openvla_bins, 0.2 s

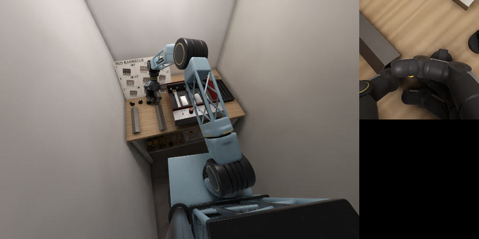R -222 -153 1020, -11 87 48, -83 -34 43, 13, tips 0 -34 176, 30 -23 134, 0 3 172, -30 -16 151. Base. Camera 795, 0 -54 -84

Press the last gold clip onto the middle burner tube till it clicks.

128 124 122 128 128 128 0 128 128 128 128 128 128 128 128 128 128 128 128 128 128 128
